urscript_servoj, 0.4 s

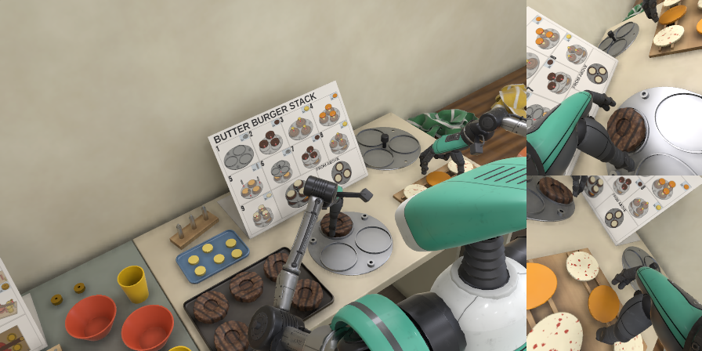R joints 100 82 -93 98 103 -52 -23, 529 -374 46, 0 -1 -100, 82 57 -1, 80, tips 15 -1 124, 24 94 126, 6 94 125, -10 40 66, -22 39 60. L joints 60 17 -45 100 42 -84 14, 545 -23 47, 1 -1 -100, -76 65 -1, 95, tips 15 8 124, 24 -102 125, 6 -101 125, -10 -40 61, -22 -40 56. Torso joints 206. Base. Camera -290 501 1038, 71 -29 -64, -46 -88 -11
servoj([1.7458, 1.4334, -1.6260, 1.7174, 1.7957, -0.9155, -0.4074]) # right
rq_move(43) # right
set_thumb([0.015, -0.001, 0.124]) # right
set_index([0.024, 0.094, 0.126]) # right
set_middle([0.006, 0.094, 0.125]) # right
set_ring([-0.010, 0.040, 0.066]) # right
set_little([-0.022, 0.039, 0.060]) # right
servoj([1.0435, 0.3012, -0.7890, 1.7387, 0.7328, -1.4612, 0.2405]) # left
rq_move(4) # left
set_thumb([0.015, 0.008, 0.124]) # left
set_index([0.024, -0.102, 0.125]) # left
set_middle([0.006, -0.101, 0.125]) # left
set_ring([-0.010, -0.040, 0.061]) # left
set_little([-0.022, -0.040, 0.056]) # left
set_torso([0.206])
set_base([0.000, 0.000, 0.0000])

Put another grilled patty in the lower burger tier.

servoj([1.7456, 1.4337, -1.6260, 1.7170, 1.7963, -0.9154, -0.4082]) # right
rq_move(42) # right
set_thumb([0.015, 0.000, 0.124]) # right
set_index([0.023, 0.095, 0.126]) # right
set_ring([-0.010, 0.041, 0.066]) # right
set_little([-0.021, 0.039, 0.060]) # right
servoj([0.9502, 0.5181, -0.6464, 1.9072, 0.8846, -1.4860, 0.1387]) # left
rq_move(5) # left
set_middle([0.006, -0.102, 0.125]) # left
set_ring([-0.010, -0.040, 0.066]) # left
set_little([-0.022, -0.040, 0.057]) # left
set_base([0.000, 0.000, -0.0001])
